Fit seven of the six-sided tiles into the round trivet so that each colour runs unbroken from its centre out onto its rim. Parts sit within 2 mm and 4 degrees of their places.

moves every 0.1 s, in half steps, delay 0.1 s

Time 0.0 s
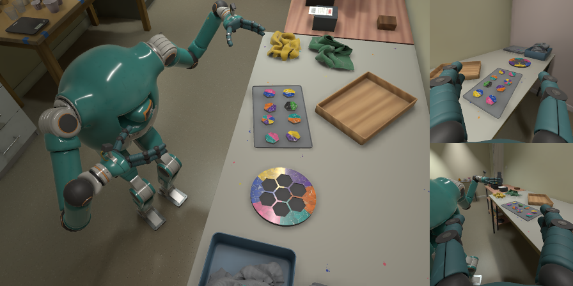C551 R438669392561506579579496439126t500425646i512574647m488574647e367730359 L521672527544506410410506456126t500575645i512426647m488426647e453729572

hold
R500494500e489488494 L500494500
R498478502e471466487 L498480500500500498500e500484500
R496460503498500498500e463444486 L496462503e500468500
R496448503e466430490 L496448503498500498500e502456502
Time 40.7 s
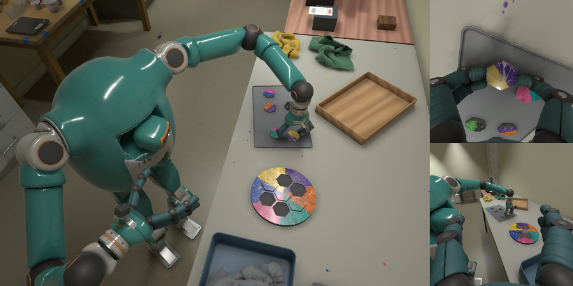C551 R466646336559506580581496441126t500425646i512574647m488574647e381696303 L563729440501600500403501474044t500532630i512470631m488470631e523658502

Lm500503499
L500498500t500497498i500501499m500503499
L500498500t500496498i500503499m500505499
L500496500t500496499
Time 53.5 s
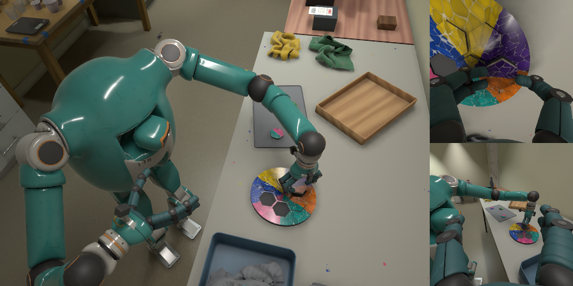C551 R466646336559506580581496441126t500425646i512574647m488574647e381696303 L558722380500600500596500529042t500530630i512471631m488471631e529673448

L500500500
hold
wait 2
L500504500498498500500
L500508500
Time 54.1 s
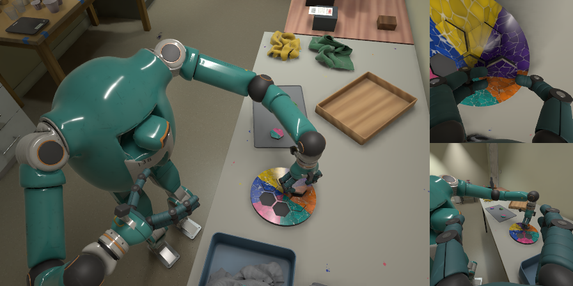C551 R466646336559506580581496441126t500425646i512574647m488574647e381696303 L558722380500600500596500528042t500530630i512471631m488471631e529673448

L500512500498500502500
L498514500
L498514500
L500512500
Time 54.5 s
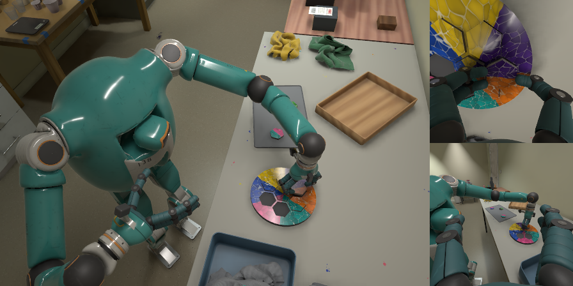C551 R466646336559506580581496441126t500425646i512574647m488574647e381696303 L558725380499600499596501529042t500530630i512471631m488471631e529674448

L500512500
L500512500
hold
hold
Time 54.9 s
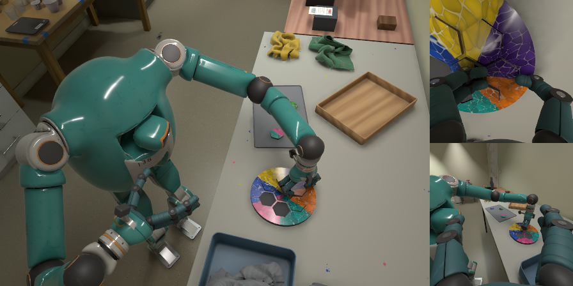C551 R466646336559506580581496441126t500425646i512574647m488574647e381696303 L558727380499600499596501529042t500531631i512472630m488472630e529675448

hold
L500500500t500495499i500504499m500504499
Lt500500501i500501500m500501500
L500498500t500502500i500498500m500498500
L500496500t500503500i500497500m500497500
L500488500t500505501i500495502m500495502
L500482500
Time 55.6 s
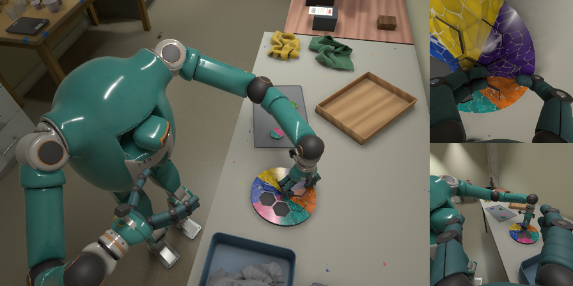C551 R466647336559506580581496441126t500425646i512574647m488574647e381697303 L558727380499600499596501529044t500532631i512470630m488470631e529675448

L500480510500496500500t500502501
L500480522500492500500i500499501
L497482543500486500500t500499500
L494486566500478500500
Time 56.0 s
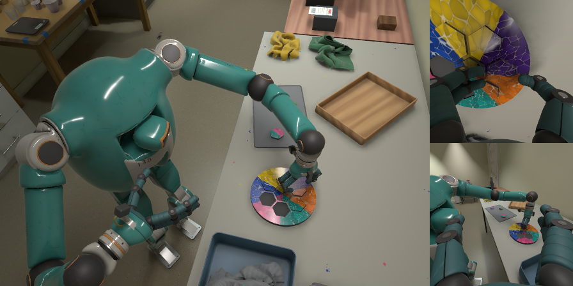C551 R466646336559506580581496441126t500425646i512574647m488574647e381696303 L558723382499600499595501532051t500536632i512467632m488467632e530674451

L492492590500470500500
L492494611500464500500
L489496617500462502500
L489498617500462502500
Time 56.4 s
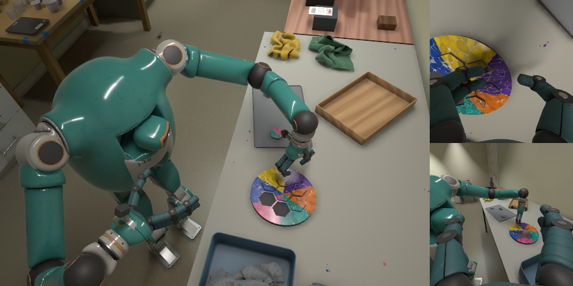C551 R466646336559506580581496441126t500425646i512574647m488574647e381696303 L556720401500600498586501551050t500535632i512466633m488467632e530675470

L489500617500462502500
L490500617500462502500
L491500619502462502500
L491500619502462500500
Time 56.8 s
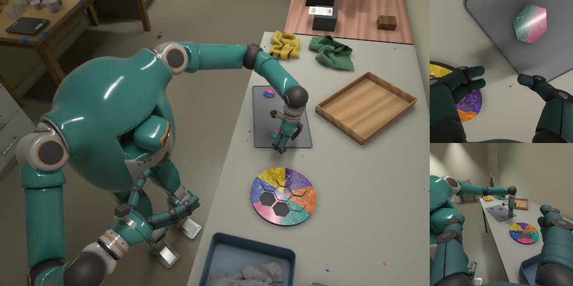C551 R466646336559506580581496441126t500425646i512574647m488574647e381696303 L554720426500600498568501574050t500534632i512466633m488467632e524671495

L489500619500462500500e447452598
L489500617500462500500
L491502607500466502500e447424573
L491502597500470502500e449440559
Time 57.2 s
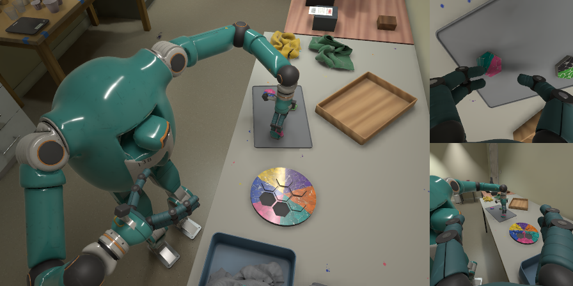C551 R466647336559506580581496441126t500425646i512574647m488574647e381697303 L551720452501600499544501590050t500534632i512466633m488467632e512660517

L491502593502470500500e440496556
L490504601502468500500e432536556
L490504611502464500500e426538555
L489504617502462500500
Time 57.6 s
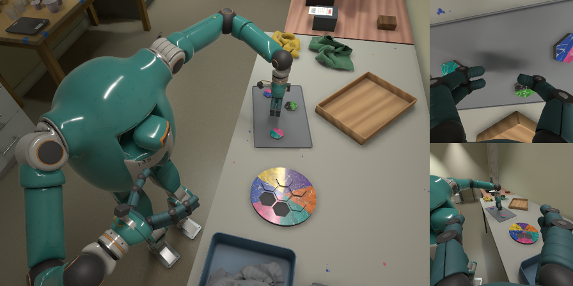C551 R466646336559506580581496441126t500425646i512574647m488574647e381696303 L550720473501600499522501598050t500534632i512466633m488467632e499656530

L490504613500464500500
L491508595502470500500
L493508572502476500500
L497508547502484500500
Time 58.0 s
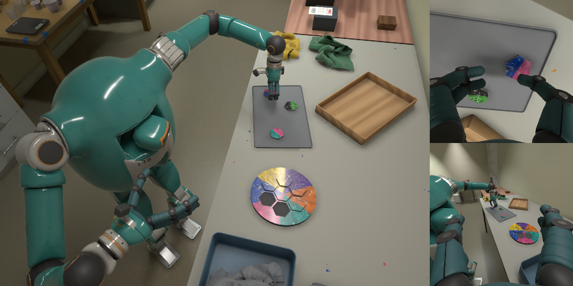C551 R466646336559506580581496441126t500425646i512574647m488574647e381696303 L547721497501600499496501600050t500534632i512466633m488467632e484662538

L498506527502492502500
L500502510
L500500502500500500500
hold
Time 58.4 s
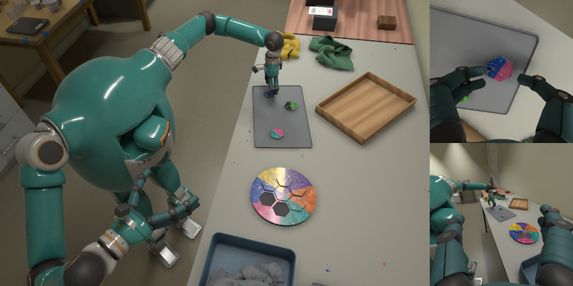C551 R466646336559506580581496441126t500425646i512574647m488574647e381696303 L547722504501600500488500599050t500534632i512466633m488467632e481662540

hold
hold
L502508498
L501518496
L501522496498498500500
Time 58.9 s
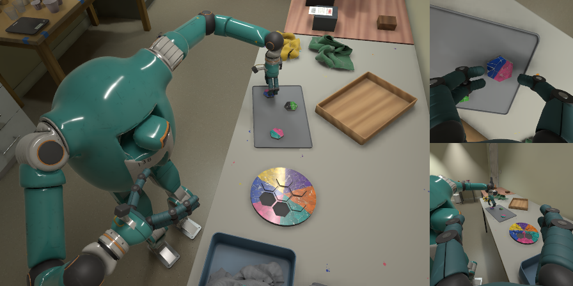C551 R466646336559506580581496441126t500425646i512574647m488574647e381696303 L547723504501600500488500599050t500534632i512466633m488467632e481663540

L502524498
L502522500
L500516500
L500508500
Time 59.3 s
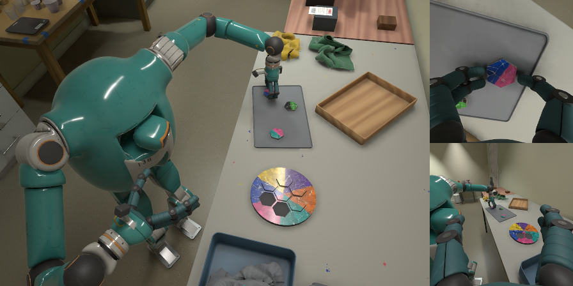C551 R466646336559506580581496441126t500425646i512574647m488574647e381696303 L547728503501600499487501599050t500534632i512466633m488467632e481665539

hold
hold
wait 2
Lt500495498i500505498m500505498
hold
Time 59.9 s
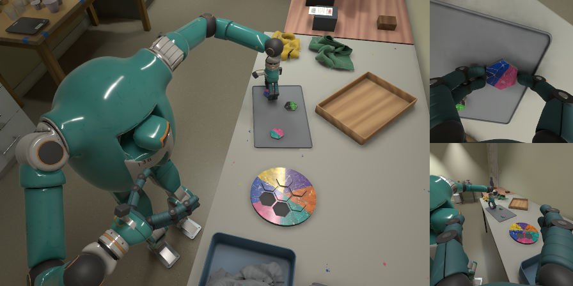C551 R466646336559506580581496441126t500425646i512574647m488574647e381696303 L547729503501600499487501599050t500534632i512467633m488467632e481665539

Lt500496498
Lt500502500i500505499m500505499
Li500502499m500501500
Lt500499500i500502499m500502499
Lt500498500i500501499
Lt500497498i500502499m500502499
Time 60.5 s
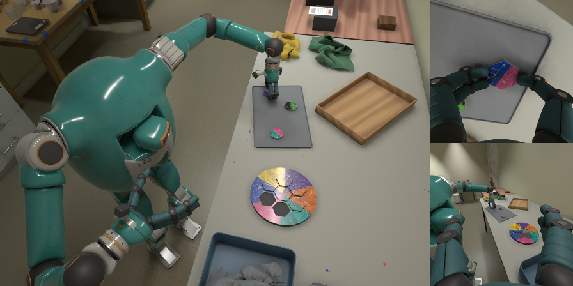C551 R466646336559506580581496441126t500425646i512574647m488574647e381696303 L547729503501600499487501599042t500532630i512472630m488472630e481665539

L500498500
Lt500498499
L500494500t500495498i500505499m500505499
L500490500
L500486500t500494498i500506499m500506499
L500480500
